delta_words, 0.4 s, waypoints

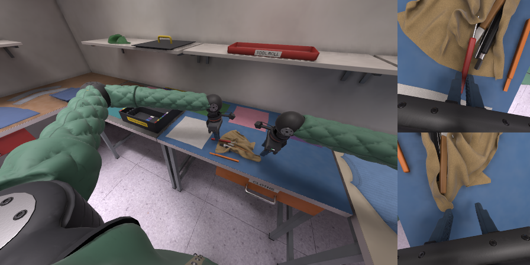R 314 483 431, -3 96 28, 40 -25 88, 44. L 102 506 538, 18 98 -7, -36 0 -93, 10. Base. Camera 1298, 0 65 76, 100 0 0

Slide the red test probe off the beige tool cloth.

R right 18 up 1 away 47 tipnear 7 tipleft 6 open 14 L right 0 close 9
